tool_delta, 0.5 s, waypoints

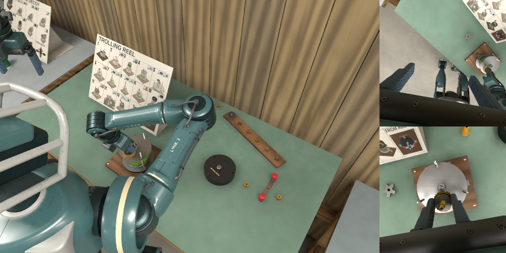R -247 849 624, 20 94 28, 81 0 -58, 32. L -536 575 724, 0 100 -1, 99 0 -11, 110. Base. Camera 990, -2 77 64, 100 3 0

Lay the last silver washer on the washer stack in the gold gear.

R497500507500500500514 L500500500 B500500500
